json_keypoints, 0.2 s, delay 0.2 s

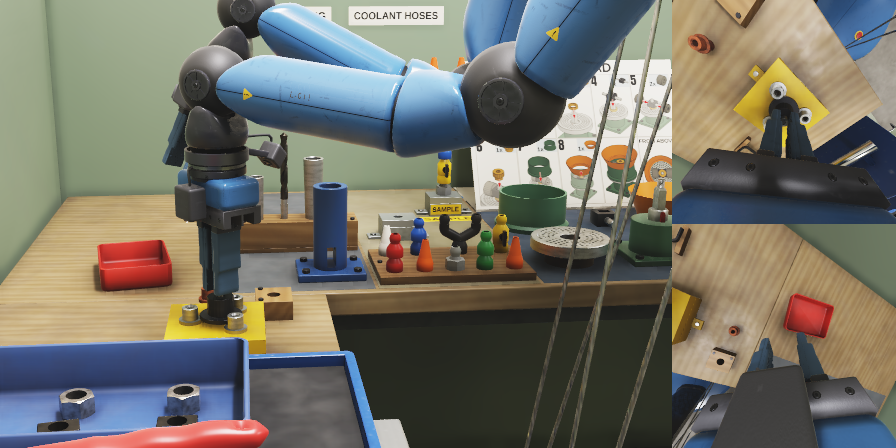R 531 -327 186, 39 -10 -91, 47 -84 29, 37. L 505 -84 100, 0 0 -100, -47 88 0, 12. Base. Camera 576 906 438, -19 -94 -27, -98 20 0
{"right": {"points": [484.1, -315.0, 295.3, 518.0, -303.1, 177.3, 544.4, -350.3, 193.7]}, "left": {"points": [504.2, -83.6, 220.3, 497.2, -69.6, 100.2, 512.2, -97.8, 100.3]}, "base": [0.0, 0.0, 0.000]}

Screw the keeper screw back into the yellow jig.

{"right": {"points": [484.5, -315.4, 294.9, 518.5, -303.5, 177.0, 544.9, -350.7, 193.4]}, "left": {"points": [505.8, -84.8, 219.9, 510.6, -75.9, 99.9, 501.2, -94.1, 99.9]}, "base": [0.1, 0.0, 0.000]}
